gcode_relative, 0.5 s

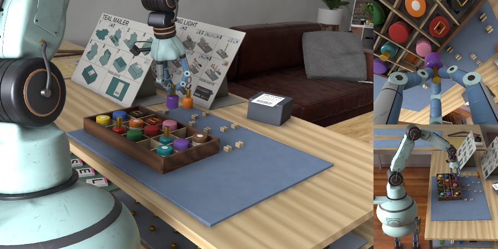R 154 -501 162, 0 -23 -97, 25 -94 22, 10, tips 0 -12 145, 12 6 145, -11 7 145. Base. Camera -789 271 518, 70 -62 -36, -64 -76 6

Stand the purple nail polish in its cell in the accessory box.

G91 G1 X-62.3 Y104.6 Z-4.2 A0.4 B0.3 C-14.6 S0.0
